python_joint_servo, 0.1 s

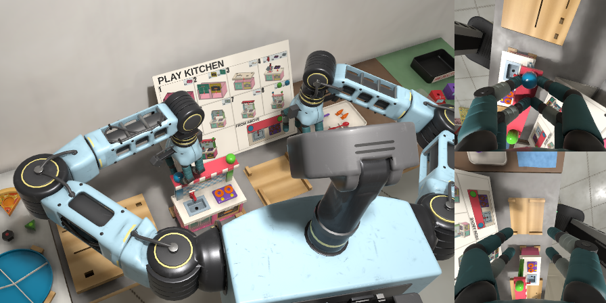R joints 80 38 -73 105 -94 102 48, 453 -123 221, -1 0 -100, -96 -29 1, 51, tips 19 -34 130, 19 34 131, -19 34 131, -19 -34 131. L joints 89 55 -90 121 89 -90 -84, 404 180 182, 0 0 -100, 86 51 0, 17, tips 19 15 131, 19 -18 131, -19 -5 127, -19 6 127. Torso joints 702. Base. Camera -221 255 1109, 58 -16 -80, -18 -98 7
right.servo_j([1.401, 0.660, -1.275, 1.827, -1.648, 1.788, 0.844])
right.gripper.move(0.051)
right.move_thumb(0.019, -0.034, 0.130)
right.move_index(0.019, 0.034, 0.131)
right.move_middle(-0.019, 0.034, 0.131)
right.move_ring(-0.019, -0.034, 0.131)
left.servo_j([1.549, 0.963, -1.568, 2.109, 1.549, -1.564, -1.459])
left.gripper.move(0.017)
left.move_thumb(0.019, 0.015, 0.131)
left.move_index(0.019, -0.018, 0.131)
left.move_middle(-0.019, -0.005, 0.127)
left.move_ring(-0.019, 0.006, 0.127)
torso.move(0.702)
base.move(0.000, 0.000, 0.000)

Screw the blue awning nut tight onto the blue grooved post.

right.servo_j([1.402, 0.660, -1.274, 1.827, -1.647, 1.789, 0.844])
right.gripper.move(0.052)
right.move_index(0.019, 0.035, 0.131)
right.move_middle(-0.019, 0.035, 0.131)
right.move_ring(-0.019, -0.035, 0.131)
left.servo_j([1.572, 0.962, -1.597, 2.121, 1.557, -1.549, -1.655])
left.gripper.move(0.003)
left.move_thumb(0.019, 0.000, 0.125)
left.move_index(0.019, 0.005, 0.121)
left.move_middle(-0.019, 0.005, 0.122)
left.move_ring(-0.019, -0.004, 0.122)
